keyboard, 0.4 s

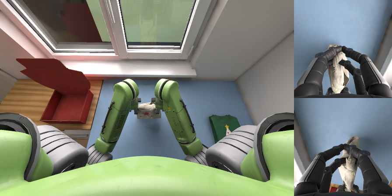R 75 587 263, 0 98 20, 0 20 -98, 0, tips 18 -2 147, 18 6 148, -18 25 145, -18 5 142. L -79 587 263, 0 98 21, 0 -21 98, 0, tips 18 1 147, 18 -8 148, -18 -26 144, -18 -6 143. Base. Head 0 62. Camera 752, 0 88 47, 100 0 0

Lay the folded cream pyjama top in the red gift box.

-
